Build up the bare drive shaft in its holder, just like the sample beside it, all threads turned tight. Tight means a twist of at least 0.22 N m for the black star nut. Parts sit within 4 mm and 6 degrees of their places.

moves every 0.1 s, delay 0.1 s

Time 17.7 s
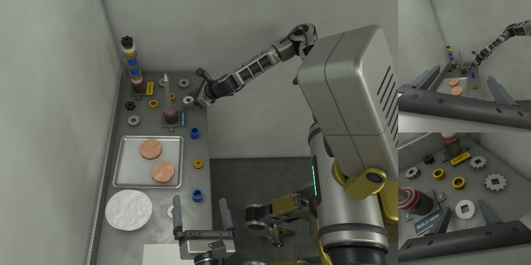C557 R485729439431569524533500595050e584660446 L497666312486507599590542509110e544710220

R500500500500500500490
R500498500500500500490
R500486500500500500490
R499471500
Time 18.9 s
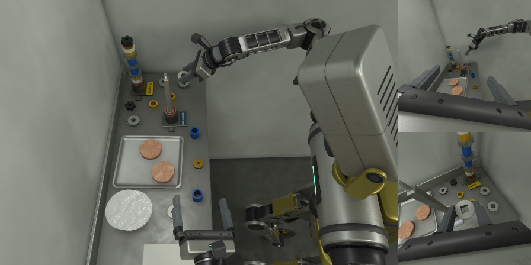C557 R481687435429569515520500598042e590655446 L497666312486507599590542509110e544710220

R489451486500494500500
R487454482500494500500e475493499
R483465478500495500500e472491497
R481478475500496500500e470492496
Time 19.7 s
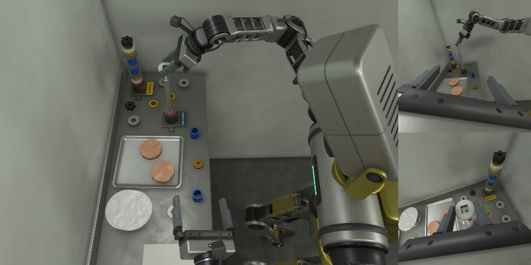C557 R469663418428569506509500600042e569651445 L497666312486507599590541509110e544710220

R500500500
hold
hold
R501504500
R501508500
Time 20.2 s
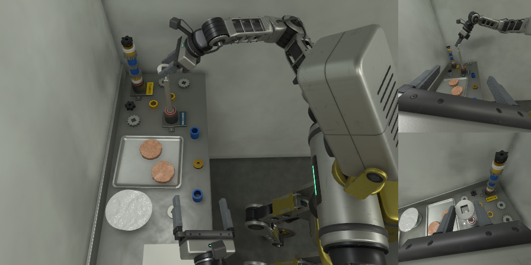C557 R468664417427568506509500600042e569651444 L497666312486507599590542509110e544710220

R501513500
R501516500
R500516500
R500516500
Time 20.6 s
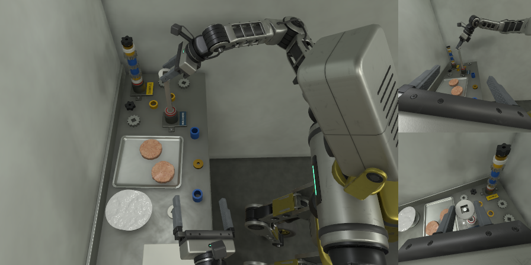C557 R469669417427568506508500600042e570652445 L497666312486507599590542509110e544710220

R500519500
R500525500
R500535500
R500546500
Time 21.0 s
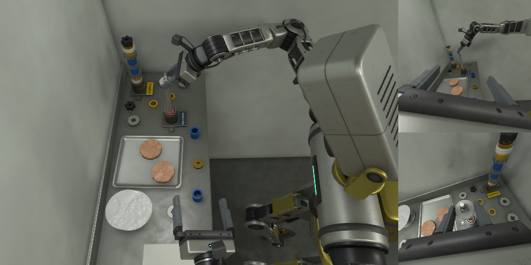C557 R469678417427568506509500600042e572654445 L497666312486507599590542509110e544710220

R500551500
R500551500
R500550500
R501548500e496507499
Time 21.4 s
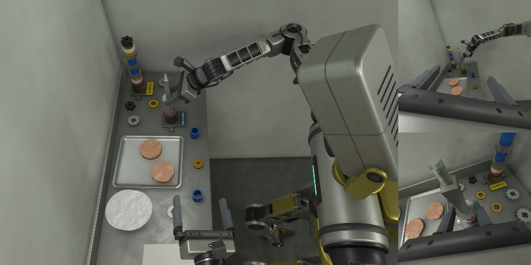C557 R468701417427568506508500600042e573658445 L497666312486507599590542509110e544710220

R501533500
R500516501
R501506500
R500501500
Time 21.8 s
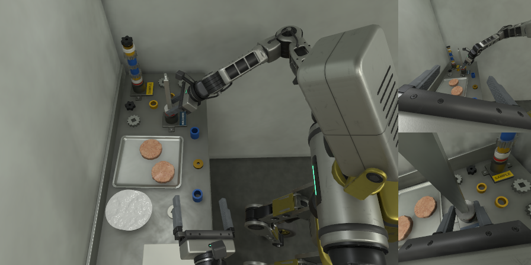C557 R469714417427568506508500600042e572661445 L497666312486507599590542509110e544710220

hold
hold
R500501500500500500516
hold
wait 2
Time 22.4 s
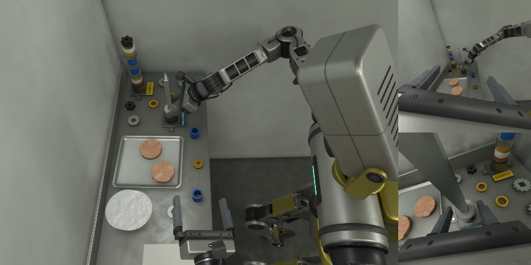C557 R469714417427568506508500600058e572661445 L497666312486507599590542509110e544710220

R508498500
R522495500
R531493505500501500500
R533491513500504501500
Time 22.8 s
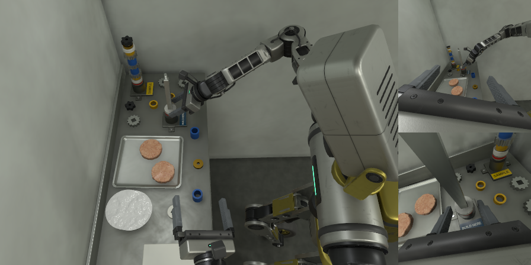C557 R473713417427568506508500600058e576660446 L497666312486507599590542509110e544710220

R522491524500507502500
R504493535501508503500
R487499542501508503500
R476506543500509502500
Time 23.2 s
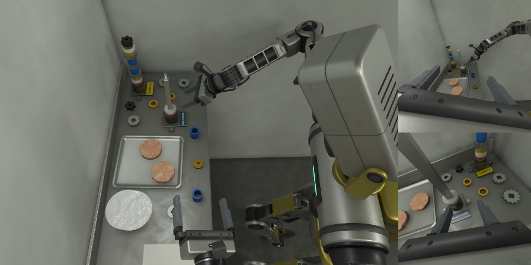C557 R482709427426566513517500599058e588657446 L497666312487507599590542509110e544710220

R473515536500508502500
R477523524501505502500
R486521512
R494510504
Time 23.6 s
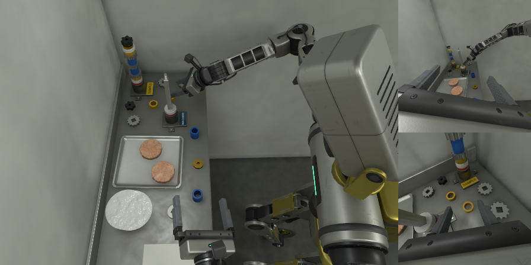C557 R472715442426564521528500596058e580660446 L497666312486507599590542509110e544710220

hold
hold
hold
R494512501
